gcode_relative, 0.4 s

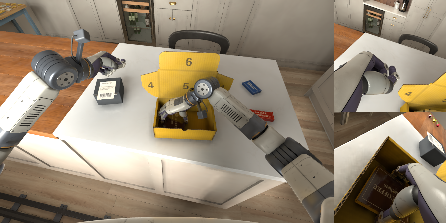R 519 -30 18, 0 0 -100, 6 100 0, 88, tips 15 -6 124, 21 97 125, 4 97 125, -12 96 122, -28 107 100. L 587 148 240, 24 -73 -64, -95 -31 0, 0, tips 34 -64 103, 21 -42 63, 5 -40 64, -10 -38 59, -22 -37 54. Base. Head 0 52. Camera 125 0 592, 62 0 -79, 0 -100 0

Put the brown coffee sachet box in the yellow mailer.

T1 G91 G1 X0.0 Y0.0 Z0.0 A0.0 B0.0 C0.0 S93.6
T1 M100 (thumb) 0.0 -2.2 -0.3
T1 M100 (index) 0.0 3.0 0.0
T1 M100 (middle) 0.0 3.0 0.0
T1 M100 (ring) 0.0 3.0 0.0
T1 M100 (little) -0.1 -5.0 3.6
